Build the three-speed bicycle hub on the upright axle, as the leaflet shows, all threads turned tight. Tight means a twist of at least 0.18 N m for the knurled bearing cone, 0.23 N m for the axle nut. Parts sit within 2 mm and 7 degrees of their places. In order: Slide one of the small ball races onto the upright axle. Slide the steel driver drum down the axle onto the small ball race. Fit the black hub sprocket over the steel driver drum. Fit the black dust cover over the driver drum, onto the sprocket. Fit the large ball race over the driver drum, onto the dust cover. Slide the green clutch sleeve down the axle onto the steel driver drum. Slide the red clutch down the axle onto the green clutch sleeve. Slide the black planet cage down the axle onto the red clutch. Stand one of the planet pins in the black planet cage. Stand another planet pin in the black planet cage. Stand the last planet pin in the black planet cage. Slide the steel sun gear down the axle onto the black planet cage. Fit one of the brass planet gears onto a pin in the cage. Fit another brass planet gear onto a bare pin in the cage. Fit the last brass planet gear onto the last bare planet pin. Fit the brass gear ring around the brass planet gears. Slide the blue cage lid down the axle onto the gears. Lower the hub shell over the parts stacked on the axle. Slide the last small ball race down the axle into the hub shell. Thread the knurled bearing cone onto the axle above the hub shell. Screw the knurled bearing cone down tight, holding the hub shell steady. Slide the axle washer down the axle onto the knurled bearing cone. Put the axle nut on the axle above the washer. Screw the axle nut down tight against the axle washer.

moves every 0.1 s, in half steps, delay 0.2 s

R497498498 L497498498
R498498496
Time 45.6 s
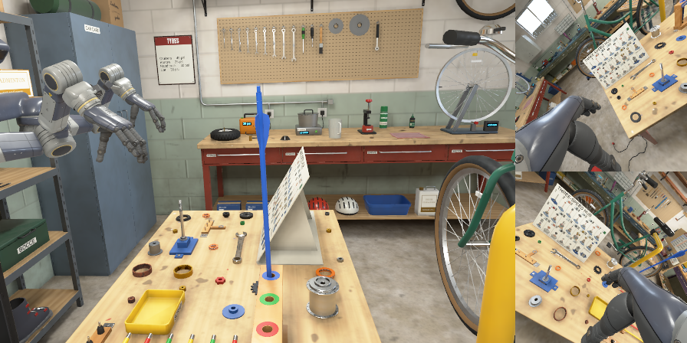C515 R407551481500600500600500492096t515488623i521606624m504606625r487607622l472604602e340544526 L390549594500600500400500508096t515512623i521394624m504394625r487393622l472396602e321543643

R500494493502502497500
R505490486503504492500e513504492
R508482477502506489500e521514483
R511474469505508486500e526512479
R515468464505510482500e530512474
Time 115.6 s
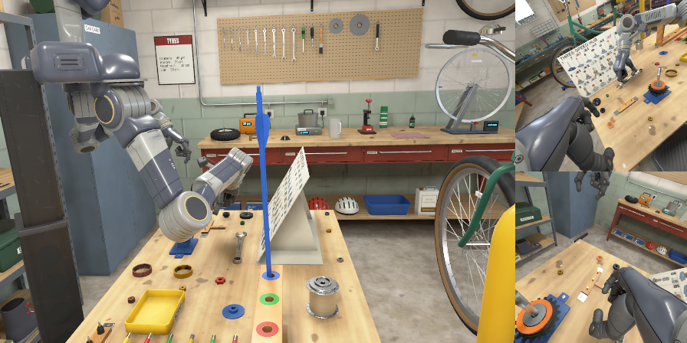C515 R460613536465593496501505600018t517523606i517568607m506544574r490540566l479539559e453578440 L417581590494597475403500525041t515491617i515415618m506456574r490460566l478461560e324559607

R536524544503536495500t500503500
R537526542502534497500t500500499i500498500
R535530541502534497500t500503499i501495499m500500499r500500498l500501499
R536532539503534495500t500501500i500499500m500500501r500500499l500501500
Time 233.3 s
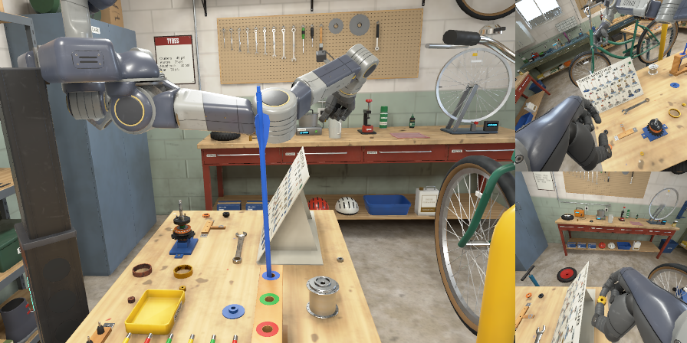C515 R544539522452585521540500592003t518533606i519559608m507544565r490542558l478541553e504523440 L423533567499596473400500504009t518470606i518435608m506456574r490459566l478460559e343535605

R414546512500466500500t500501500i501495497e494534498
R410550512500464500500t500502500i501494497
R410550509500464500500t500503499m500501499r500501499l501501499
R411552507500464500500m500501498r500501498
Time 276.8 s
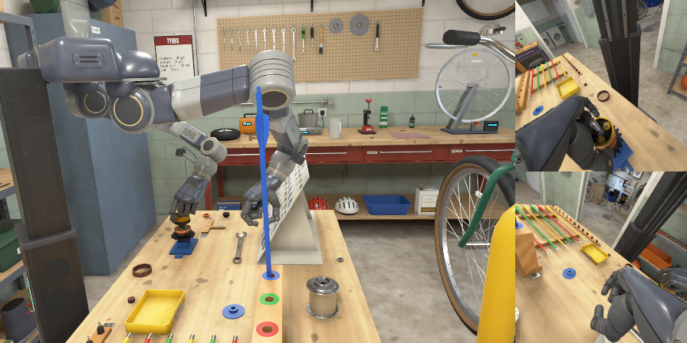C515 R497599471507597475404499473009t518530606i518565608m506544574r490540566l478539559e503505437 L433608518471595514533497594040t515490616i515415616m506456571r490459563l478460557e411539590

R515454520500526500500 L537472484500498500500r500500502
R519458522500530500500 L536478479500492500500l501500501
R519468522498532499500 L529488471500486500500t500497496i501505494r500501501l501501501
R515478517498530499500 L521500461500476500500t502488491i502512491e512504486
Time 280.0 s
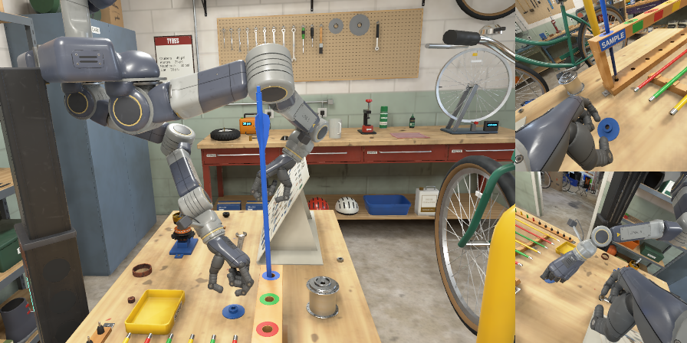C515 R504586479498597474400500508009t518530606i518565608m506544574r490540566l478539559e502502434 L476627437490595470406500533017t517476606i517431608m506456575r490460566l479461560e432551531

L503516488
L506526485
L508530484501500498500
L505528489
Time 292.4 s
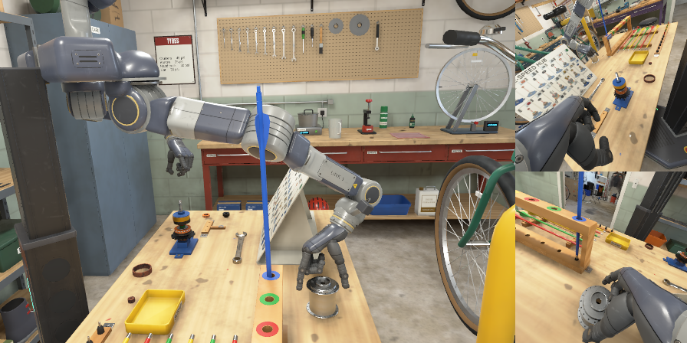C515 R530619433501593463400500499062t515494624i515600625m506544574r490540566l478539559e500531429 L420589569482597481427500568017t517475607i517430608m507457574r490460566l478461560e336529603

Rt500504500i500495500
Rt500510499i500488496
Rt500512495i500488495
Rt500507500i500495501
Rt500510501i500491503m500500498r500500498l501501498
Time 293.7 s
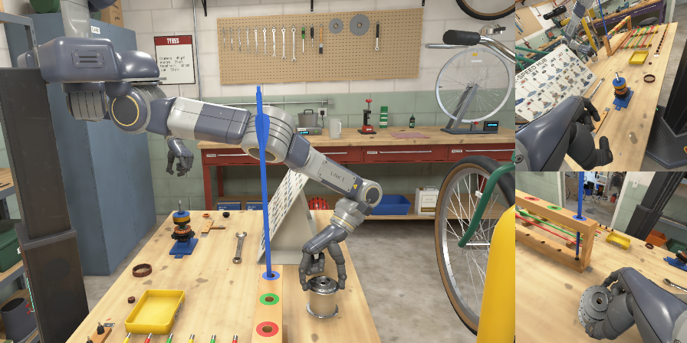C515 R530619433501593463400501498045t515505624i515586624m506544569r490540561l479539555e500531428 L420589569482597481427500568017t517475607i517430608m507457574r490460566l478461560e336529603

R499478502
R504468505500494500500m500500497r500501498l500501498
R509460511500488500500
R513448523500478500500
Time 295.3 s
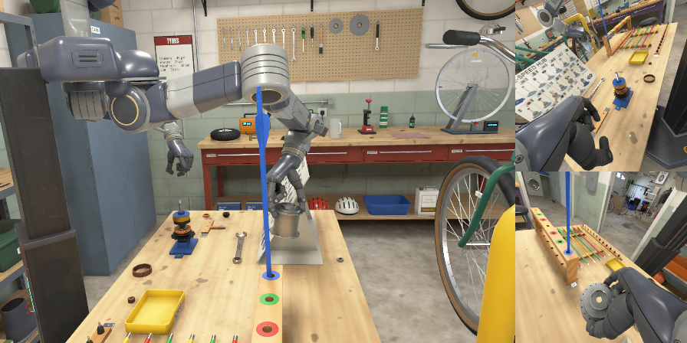C515 R510582458518593467411501455042t515507624i515584624m506545563r490543556l478542551e500503427 L420589569482597481427500568017t517475607i517430608m507457574r490460566l478461560e336529603

R417488569500530500500e512510532
R421488574500532500500e513512538
R426488578501534503500e512512542
R431488581502536501500e511512541
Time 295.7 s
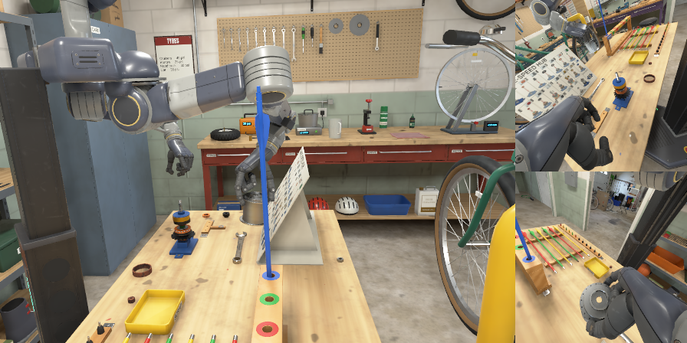C515 R491579472512592464405501470042t515507624i515584624m506545563r490543556l478542551e501503433 L420589569482597481427500568017t517475607i517430608m507457574r490460566l478461560e336529603

R432488582502538501500e510518538
R433490581502538501500
R435492579502536501500
R435496574502536501500e506516538
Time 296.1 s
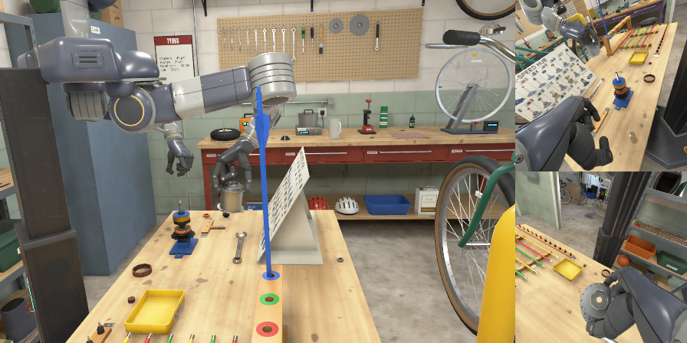C515 R474576491501592462400501499042t515507624i515584624m506545563r490543556l478542551e504507443 L420589569482597481427500568017t517475607i517430608m507457574r490460566l478461560e336529603

R436498573503536502500e503510538
R439498569503536502500e501508537
R438500567502534501500e501508537
R439500562502532501500e501508534
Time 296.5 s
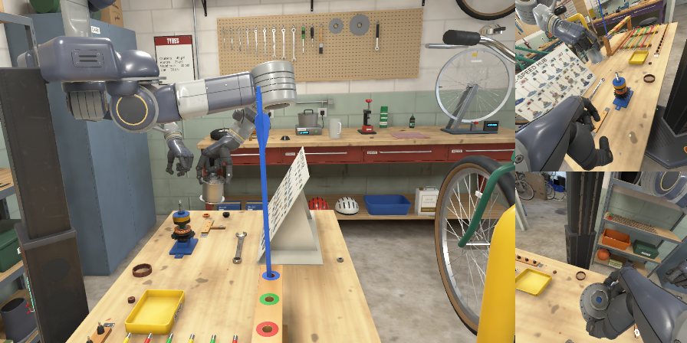C515 R461575505493593463402501521042t515507624i515584624m506545563r490543556l478542551e505508450 L420589569482597481427500568017t517475607i517430608m507457574r490460566l478461560e336529603

R442500560502532501500e499504533
R449500555502528501500e497500537
R456498547502524501500e496500534
R468498534502518501500e498500521
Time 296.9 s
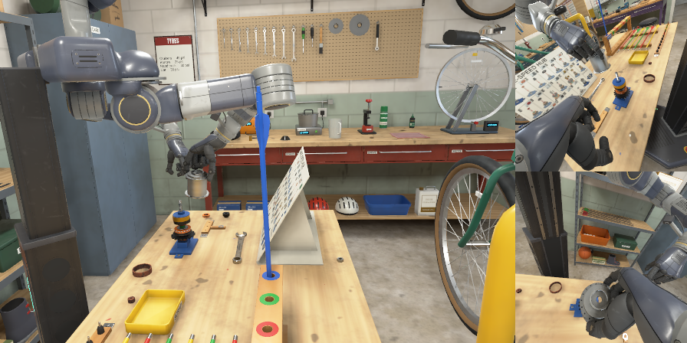C515 R446576521483593466411501546042t515507624i515584624m506545563r490543556l478542551e505509460 L420589569482597481427500568017t517475607i517430608m507457574r490460566l478461560e336529603

R479498520503512499500e497498515
R489498509e499502509
R496498502502502501500e499504504
R501498498
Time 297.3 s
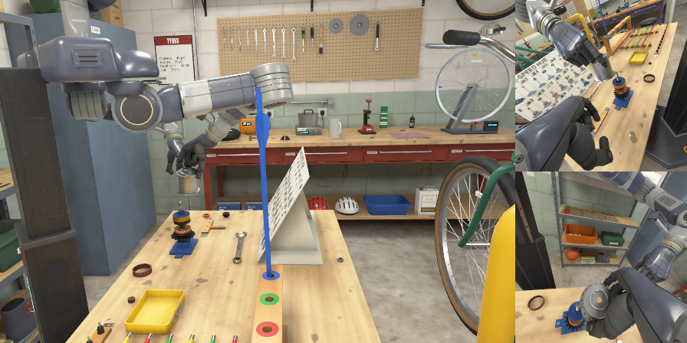C515 R440576528480593469417501556042t515507624i515584624m506545563r490543556l478542551e504509464 L420589569482597481427500568017t517475607i517430608m507457574r490460566l478461560e336528603

hold
hold
hold
R501498496
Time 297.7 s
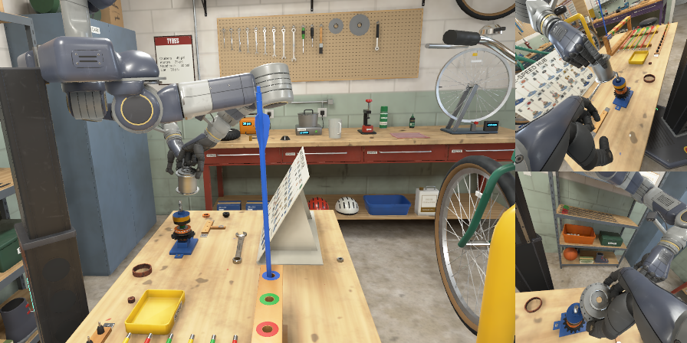C515 R440576528479593469417500556042t515507624i515584624m506545563r490543556l478542551e504509464 L420589569482597481427500568017t517475607i517430608m507457574r490460566l478461560e336529603

hold
hold
hold
R495498489497500498500
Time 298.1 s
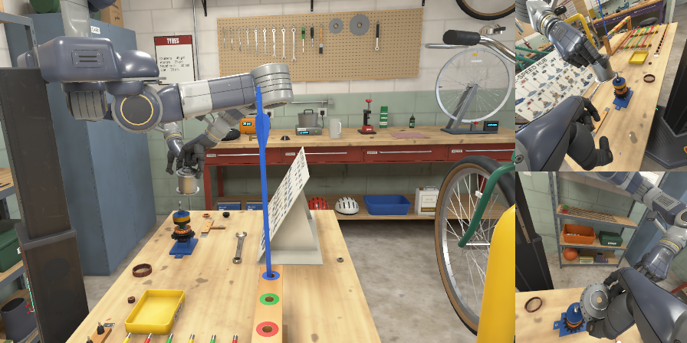C515 R440576528479593469417500556042t515507624i515584624m506545563r490543556l478542551e504509463 L420589569482597481427500568017t517475607i517430608m507457574r490460566l478461560e336529603

R488500482494500494500
R479502471491500492500
R474502463488500489500e493466510
R476504464488500489500e490470518
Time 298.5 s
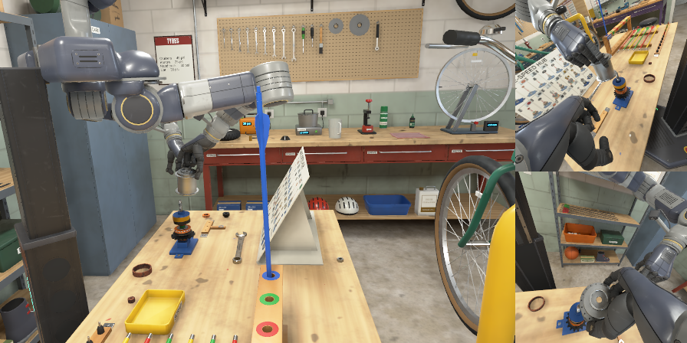C515 R439576526481592467417503556042t515507624i515584624m506545563r490543556l478542551e504508464 L420589569482597481427500568017t517475607i517430608m507457574r490460566l478461560e336529603

R480506472491500492500e493480514
R488516485495500497500e497496512
R496528492
R498540496500500500500
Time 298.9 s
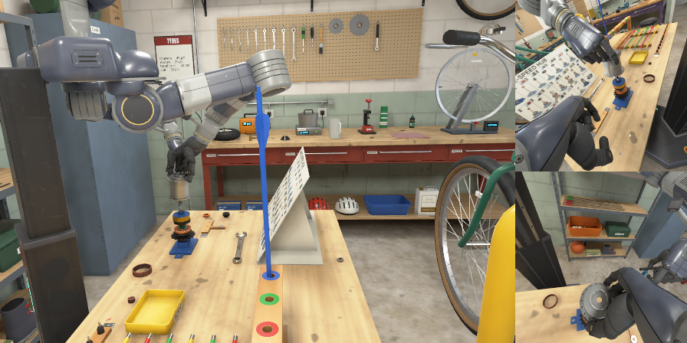C515 R434578519488590459418514556042t515507624i515584624m506545563r490543556l478542551e503502466 L419589569482597481427500568017t517475607i517430608m507457574r490460566l478461560e336529603

R499546497
R499536497
R499524497
Re498502506
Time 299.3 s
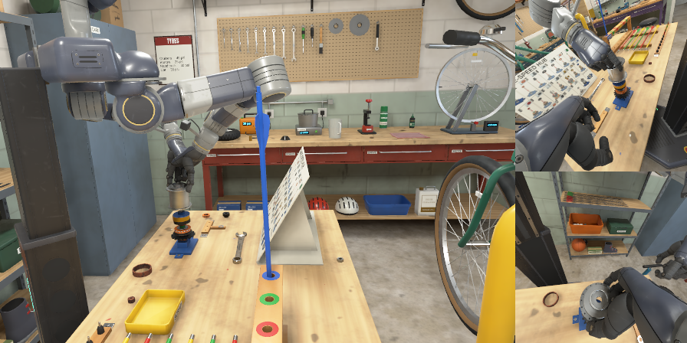C515 R434586518488590458418515555042t515507624i515584624m506545563r490543556l478542551e503506469 L420589569482597481427500568017t517475607i517430608m507457574r490460566l478461560e336529603

hold
hold
R499498497
hold
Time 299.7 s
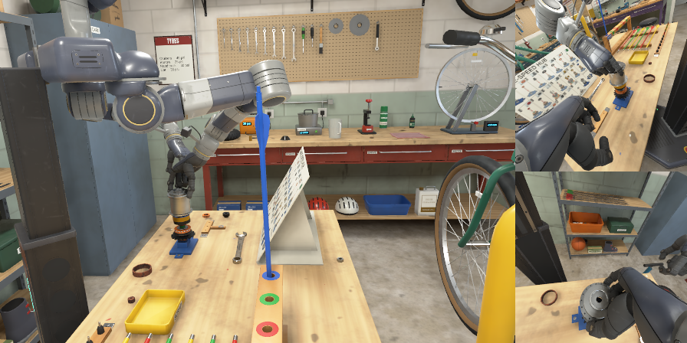C515 R434590518488590458418515555042t515507624i515584624m506545563r490543556l478542551e503508470 L420589569482597481427500568017t517475607i517430608m507457574r490460566l478461560e336529603

R499500497497500501500
R500500500
R500502500
hold
R499502497
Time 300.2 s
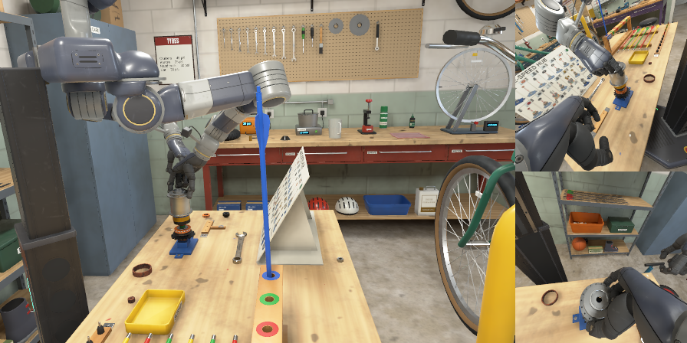C515 R434590518488589457418515555042t515507624i515584624m506545563r490543556l478542551e503509470 L420589569482597481427500568017t517475607i517430608m507457574r490460566l478461560e336529603

R499504497
R499506497
R499506497
hold
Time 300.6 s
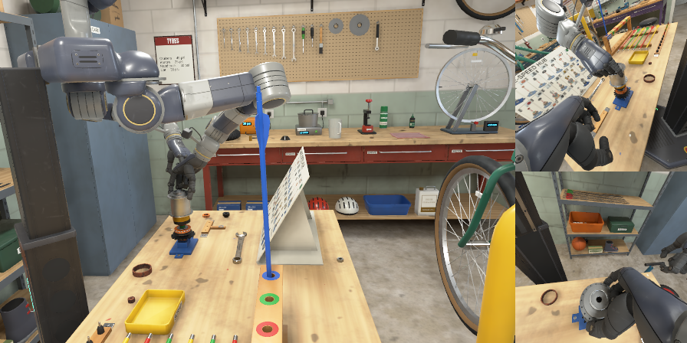C515 R434591518488589457418515555042t515507624i515584624m506545563r490543556l478542551e503509471 L420589569482597481427500568017t517475607i517430608m507457574r490460566l478461560e336529603

hold
hold
R498506499
R499514497
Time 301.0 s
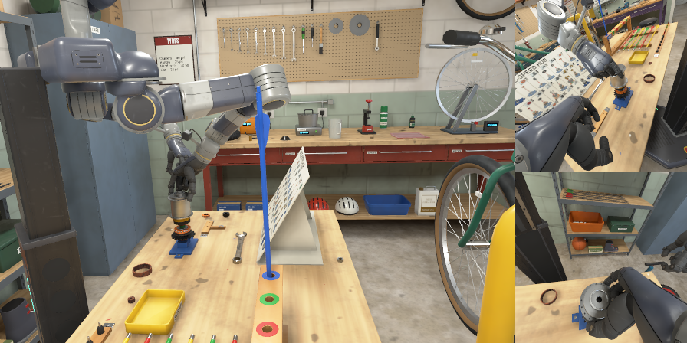C515 R434592518488589457418515555042t515507624i515584624m506545563r490543556l478542551e503510471 L420589569482597481427500568017t517475607i517430608m507457574r490460566l478461560e336529603

R499516497
R499512497
R499508497
R499508497
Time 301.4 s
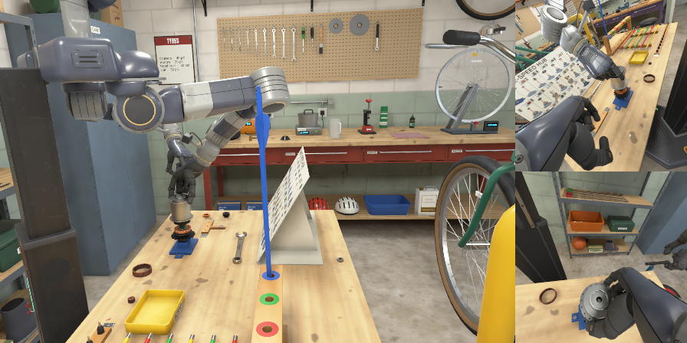C515 R434595518488589457418515555042t515507624i515584624m506545563r490543556l478542551e503512471 L420589569482597481427500568017t517475607i517430608m507457574r490460566l478461560e336529603

R498508499
R498506499e498502506
R499502497e499500502
Re499500502
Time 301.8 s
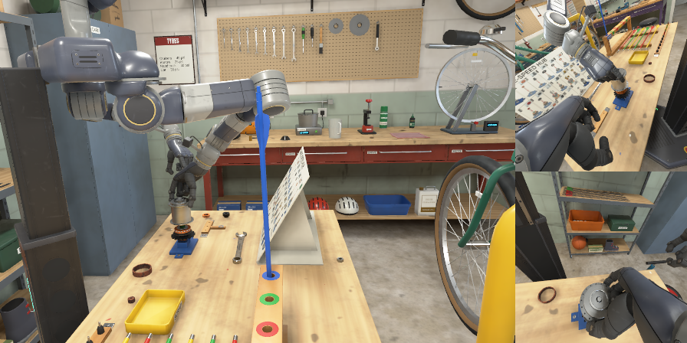C515 R434598518488589457418515555042t515507624i515584624m506545563r490543556l478542551e503514472 L420589569482597481427500568017t517475607i517430608m507457574r490460566l478461560e336529603

hold
Rt503516500
hold
hold
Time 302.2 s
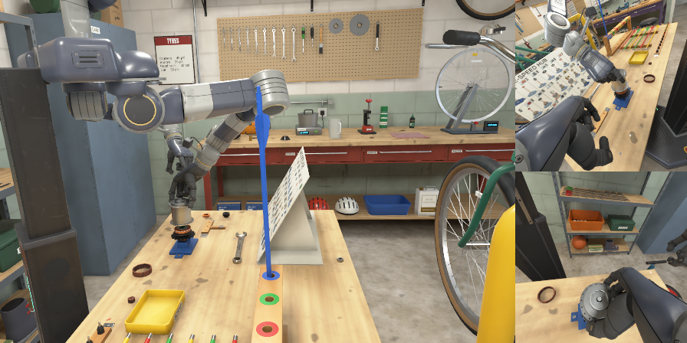C515 R434598518488589457418515555042t515507624i515584624m506545563r490543556l478542551e503514472 L420589569482597481427500568017t517475607i517430608m507457574r490460566l478461560e336529603

R499506497
R499518497
R499524497t500516499
R499526497
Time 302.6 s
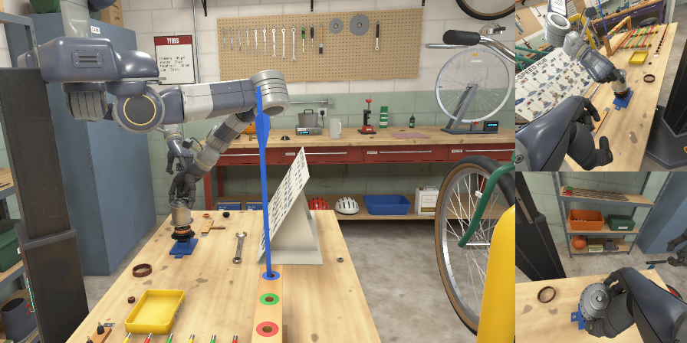C515 R434600518488589457418515555042t516508625i515584624m506545563r490543556l478542551e503515472 L420589569482597481427500568017t517475607i517430608m507457574r490460566l478461560e336529603

R498520499
R498514499500500500500t501512499i501490499e498508506
R499506497t501504500i500497500e499498504
Rt501499500i500500501
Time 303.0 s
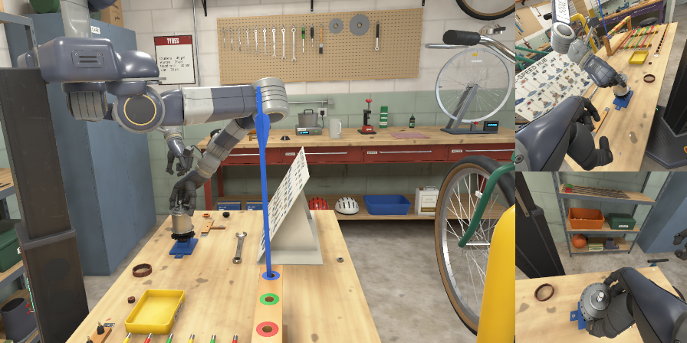C515 R434605518488589457418515555042t515508625i515584624m506545563r490543556l478542551e503518473 L420589569482597481427500568017t517475607i517430608m507457574r490460566l478461560e336529603

Rt500498500i500502502
Rt500497501i500502502
Rt500496500i500503501
Rt500490500i500511500m500499505r500500503l500499504
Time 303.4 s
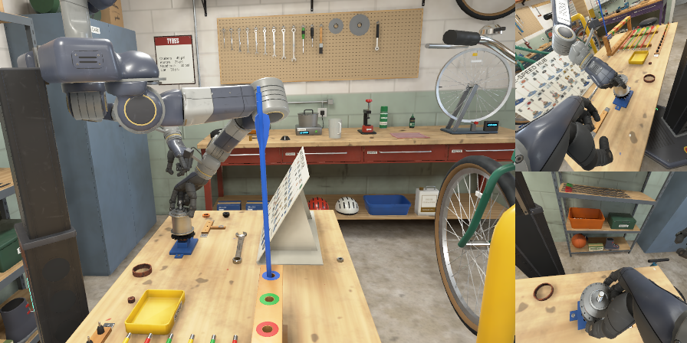C515 R434606518488589457418515555047t515504625i515588626m506545563r490543556l478542551e503518474 L420589569482597481427500568017t517475607i517430608m507457574r490460566l478461560e336529603

Ri500513499m500498507r500499503l500499503
Rt500492499i500509499m500499509r500498507l501498506
Rm500500506r500499504l501499503
Rm500501504l500500503
Rt500499500r500500502l500500502
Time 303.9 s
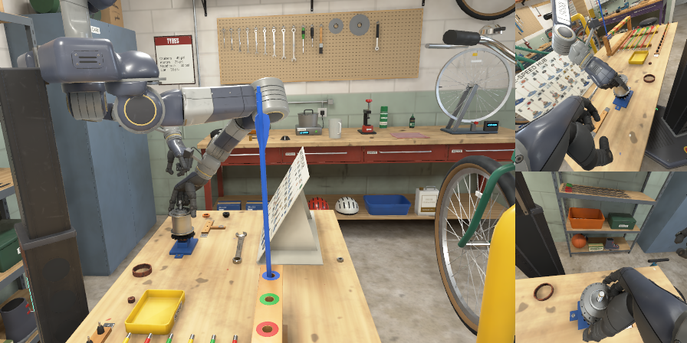C515 R434606518488589457418515555061t515495625i515600625m506543570r490541559l478540554e503518474 L420589569482597481427500568017t517475607i517430608m507457574r490460566l478461560e336529603

hold
Rm500500501r500500502
Rr500500502l501500501
R500498500499500502500l501500501 L499500497t499504500i499497500
R505496503497504505500 L506508502500498500500
R509492508494508506500t500499500i500501500r500499501 L513520509499494502500i499497500
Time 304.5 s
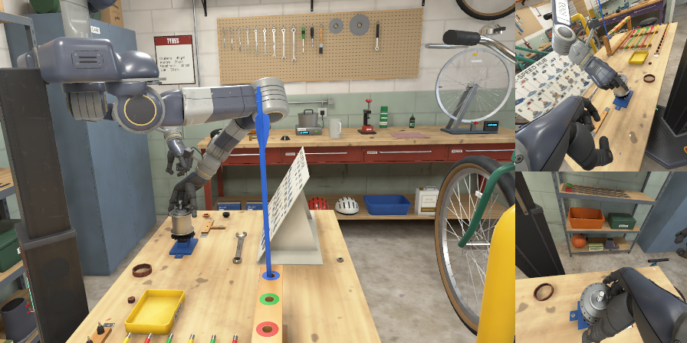C515 R434606518488589457418515555064t515493624i515600625m506544574r490541564l478540558e503518474 L420589569482597481427500568017t517475607i517430608m507457574r490460566l478461560e336529603

R517488511491512510500 L522540517499490502500
R522488515487516515500t500498500i500501500 L531556526499486502500e527530504
R524490514485520519500t500499500 L537570535499480502500e531536501
R524494511482522519500t500499500i501501500 L541580540497474501500e528544497
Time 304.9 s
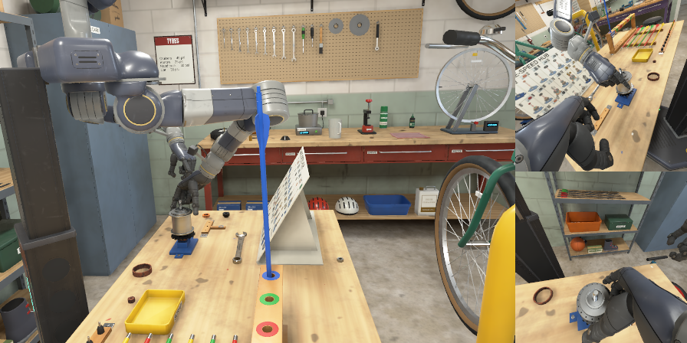C515 R436604520480586453421514559065t515492624i515602625m506544574r490540566l479540559e503520472 L422594571482596480424500565022t516479607i516427608m507457574r490460566l478461560e338532603

R518498505484522520500e501542474 L541584540497472501500e531550494
R514502500487522520500t500498499i500502499e500554464 L540582541500470500500e530550491
R510510492487524520500 L536574536500474500500e530544491
R506516487488524521500t500499500e494554459 L531560528500478500500
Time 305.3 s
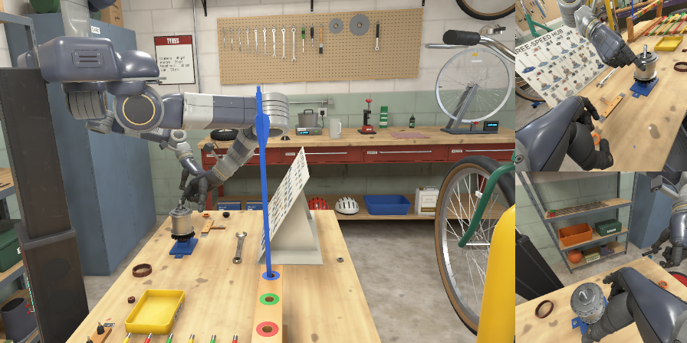C515 R440602523460576448429511570067t515491624i515602625m506544574r490540566l479540559e503528468 L432612580485595474413500550023t516479607i516427608m507457574r490460566l478461560e344541603

R501522484491524520500i500503499e488564451 L523542520500484500500
R497524483491524520500 L514526512500492500500
R496522485492526519500 L506510506501496498500
R496518488494526520500e479550449
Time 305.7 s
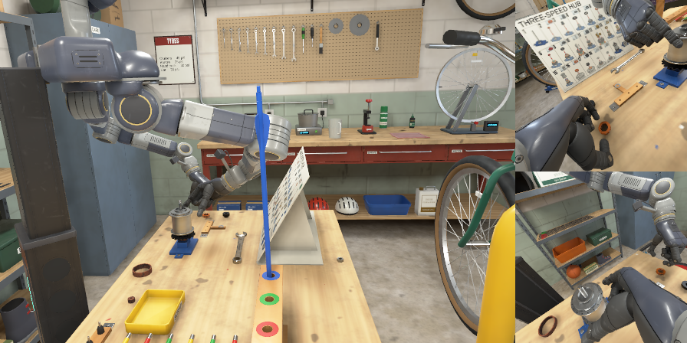C515 R441606521437561452444506582067t515490624i515600625m506544574r490540566l479540559e501543455 L439627587489595471406500534023t516479607i516427608m507457574r490460566l478461560e351550601

R498514489494528520500e472556445 L498498499
R500508490495528518500e470548444
R501506491497528519500e467546446
R500506493498528521500e459548446
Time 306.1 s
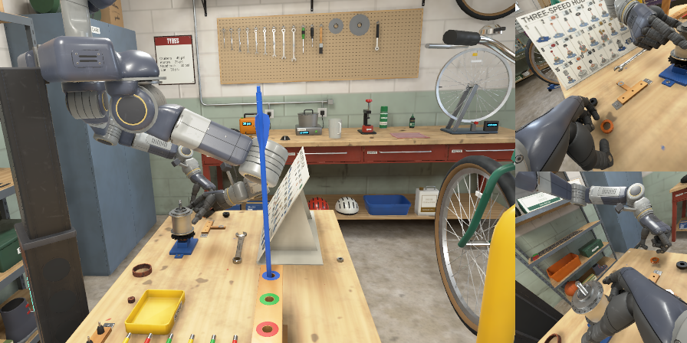C515 R440609519420548464461504592068t515489624i515602625m506544574r490540566l479540559e496554442 L439627588490595471406500533023t516479607i516427608m507457574r490460566l478461560e351551601

R500506493499528519500
R500504493499526516500
R501504496499520512500
R499504497500512507500e470522480
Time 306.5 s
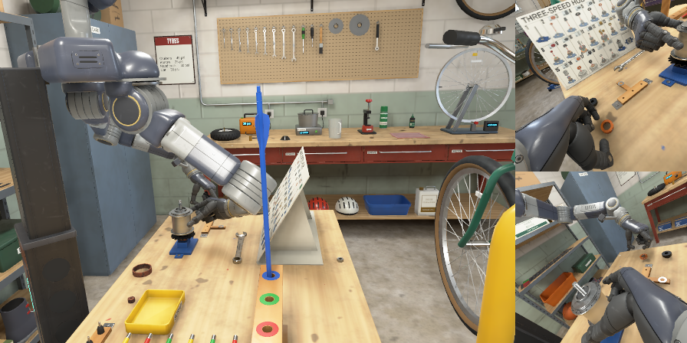C515 R440610518408535483482501598068t515489624i515602625m506544574r490540566l479540559e487562431 L440627588490595471406500533023t516479607i516427608m507457574r490460566l478461560e351551601

R499502497499506504500
hold
hold
hold
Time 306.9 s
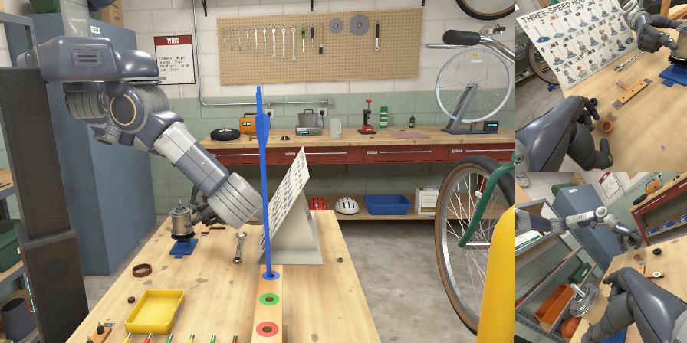C515 R440610518405529491490501600068t515489624i515602625m506544574r490540566l479540559e483565428 L439627588490595471406500533023t516479607i516427608m507457574r490460566l478461560e351551601

hold
hold
L499498497
hold
L499498497
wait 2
L503506492
L507516486
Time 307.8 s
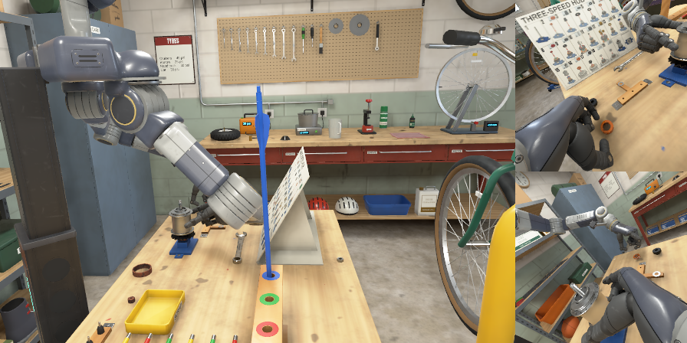C515 R440610518405530490490501600068t515489624i515602625m506544574r490540566l479540559e483565428 L440627588490595471406500533023t516479607i516427608m507457574r490460566l478461560e351551601

L510526482
L511530483
L506528487
L502522494
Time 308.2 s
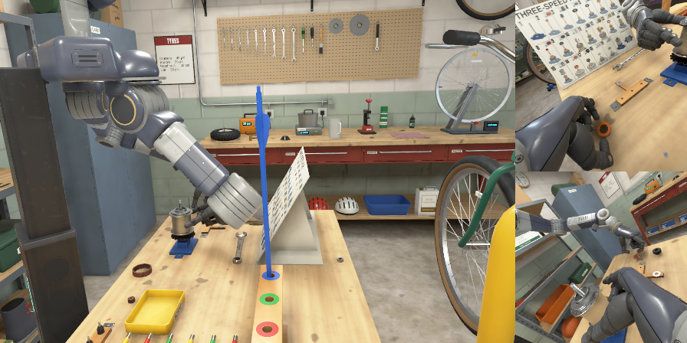C515 R440610518405530490490501600068t515489624i515602625m506544574r490540566l479540559e483565428 L442633584490595471406500533023t516479607i516427608m507457574r490460566l478461560e354554599

L498512499
hold
hold
L499498497t501496500i501504500
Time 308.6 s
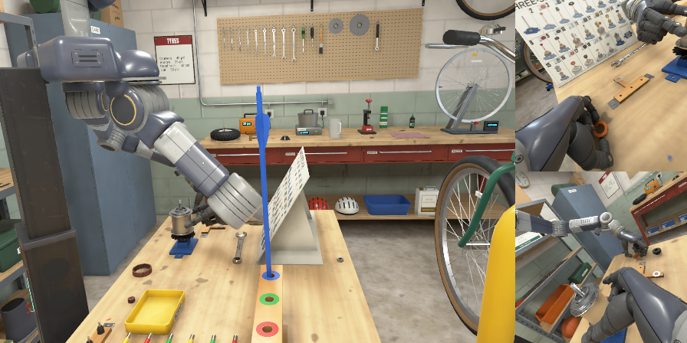C515 R440610518405530490490501600068t515489624i515602625m506544574r490540566l479540559e483565428 L442636584490595471406500533023t516479607i516427608m507457574r490460566l478461560e354556598

Lt501495500i501505500
Li501505500
Li500505500
Li500505500
Lt500499500i500505500
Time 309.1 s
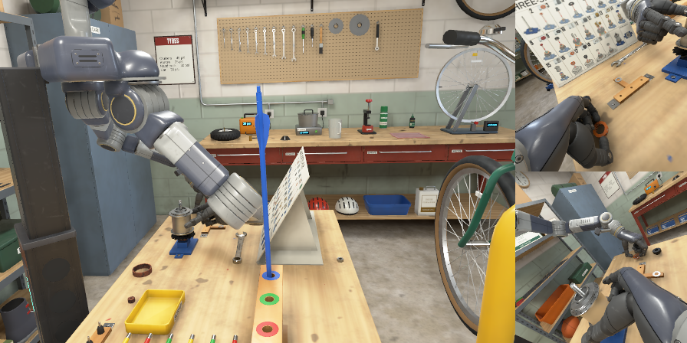C515 R440610518405530490490501600068t515489624i515602625m506544574r490540566l479540559e483565428 L442636584490595471406500533016t517475607i517431608m507457574r490460566l478461560e354556598

Lt500501499i500501499
Lt500498498i501502498m500500498r500500499l501499499
Lt500496498i501504498m500500497r500500497l501499497
Lt500497499i500502499m500500497
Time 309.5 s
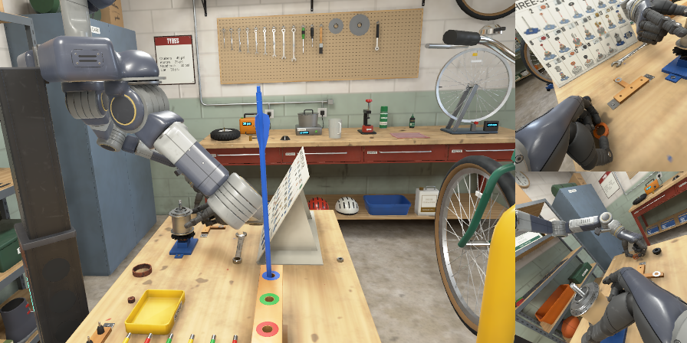C515 R440610518405530490490501600068t515489624i515602625m506544574r490540566l479540559e483565428 L442636584490595471406500533015t517475606i517435608m507457574r490460566l478461560e354556598

Lt500496499i500505499m500500497r500500497
Li501506498m500500497r500500497l500500498
Lt500495498i501507498m500500497l500500498
Li501508497m500500497r500500497l501499498
